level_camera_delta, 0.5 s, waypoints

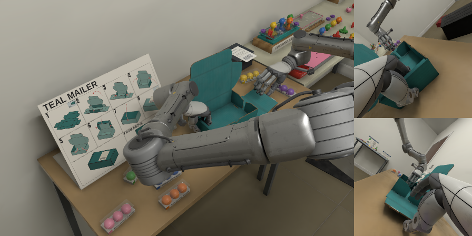R 365 875 1100, -48 81 -35, -65 -59 -48, 61, tips 12 12 134, 25 89 135, 7 90 136, -11 90 131. L 86 890 899, 6 100 8, -88 9 -46, 3, tips 18 -44 131, 24 -64 134, 6 -63 134, -11 -61 130. Base. Camera 916, 0 68 73, 100 0 0

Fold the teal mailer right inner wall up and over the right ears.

R467495478500500500499t500500500i500500500m500501500r500501500 L501507500500500500497t492475488i497520491m500507497r500503498
